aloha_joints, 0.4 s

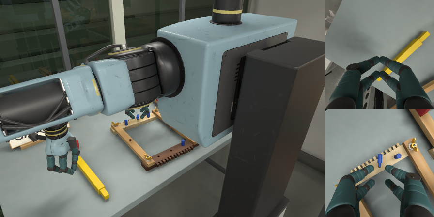R joints 63 17 -89 83 -135 84 16, 509 -63 72, 28 -19 -94, -57 -82 -1, 23, tips 18 -20 131, 19 19 131, -19 20 131, -19 -19 131. L joints 72 85 -101 127 -109 68 -5, 335 325 107, 0 -1 -100, 64 -77 1, 0, tips 19 6 131, 19 -7 131, -19 -7 130, -19 6 130. Torso joints 801. Base. Camera -270 458 641, 65 -56 -50, -65 -76 1
[1.262, 1.484, -1.760, 2.217, -1.909, 1.191, -0.081, 0.00, 0.019, 0.006, 0.131, 0.019, -0.007, 0.131, -0.019, -0.007, 0.130, -0.019, 0.006, 0.130, 1.095, 0.294, -1.558, 1.443, -2.351, 1.472, 0.272, 0.20, 0.018, -0.020, 0.131, 0.019, 0.019, 0.131, -0.019, 0.020, 0.131, -0.019, -0.019, 0.131, 0.801, 0.000, 0.000, 0.000]

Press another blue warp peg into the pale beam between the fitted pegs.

[1.262, 1.485, -1.760, 2.218, -1.910, 1.190, -0.081, 0.00, 0.019, 0.004, 0.129, 0.019, -0.003, 0.129, -0.019, -0.004, 0.129, -0.019, 0.003, 0.129, 1.086, 0.309, -1.406, 1.278, -2.033, 1.440, 0.001, 0.20, 0.018, -0.020, 0.131, 0.019, 0.020, 0.131, -0.019, 0.020, 0.131, -0.019, -0.019, 0.131, 0.801, 0.000, 0.000, 0.000]
